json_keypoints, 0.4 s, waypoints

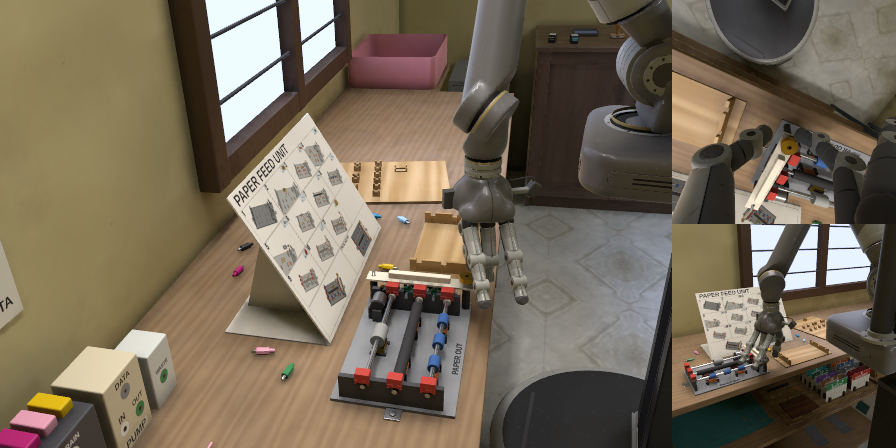R 306 297 82, -1 3 -100, -48 88 3, 30, tips 0 -28 176, 30 124 157, 0 25 178, -30 124 157. Base. Camera 146 1275 686, 35 -81 -46, -93 -37 -6
{"arm": {"points": [307.3, 293.3, 201.7, 318.3, 275.1, 81.1, 294.5, 318.6, 82.5], "thumb": [0.0, -27.7, 176.0], "index": [30.3, 124.5, 157.2], "middle": [0.0, 25.2, 178.0], "ring": [-30.3, 124.4, 157.3]}, "base": [0.0, 0.0, 0.000]}

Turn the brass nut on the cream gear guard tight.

{"arm": {"points": [325.4, 330.4, 201.7, 335.5, 312.7, 81.0, 312.2, 355.3, 82.6], "thumb": [0.0, -27.8, 175.7], "index": [30.3, 124.9, 157.1], "middle": [0.0, 23.1, 177.7], "ring": [-30.3, 124.5, 157.5]}, "base": [0.2, 0.0, -0.001]}
